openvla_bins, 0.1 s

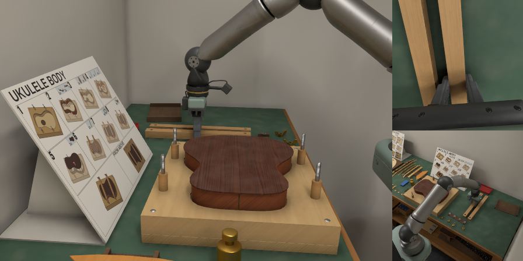R 4 10 1217, 0 95 31, -9 31 -95, 27. Base. Camera 398, 1 -95 -31

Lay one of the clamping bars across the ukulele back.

128 114 123 128 128 128 0 128 128 128
